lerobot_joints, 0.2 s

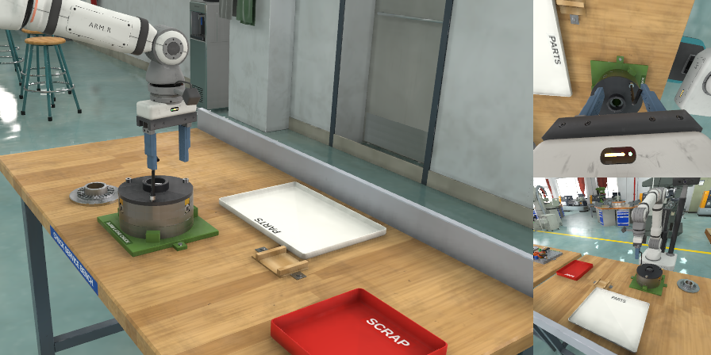R joints 0 9 98 0 73 76, 526 -4 189, 0 0 -100, -97 -24 0, 66. Torso joints 347. Camera 98 -1075 580, 49 80 -35, 86 -51 4
{"j1.pos": 0.3, "j2.pos": 9.2, "j3.pos": 98.1, "j4.pos": -0.1, "j5.pos": 72.6, "j6.pos": 75.6, "grip.pos": 60, "t1.pos": 346.9}

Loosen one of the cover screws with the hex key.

{"j1.pos": 0.1, "j2.pos": 7.8, "j3.pos": 99.8, "j4.pos": -0.2, "j5.pos": 71.9, "j6.pos": 77.7, "grip.pos": 60, "t1.pos": 346.9}
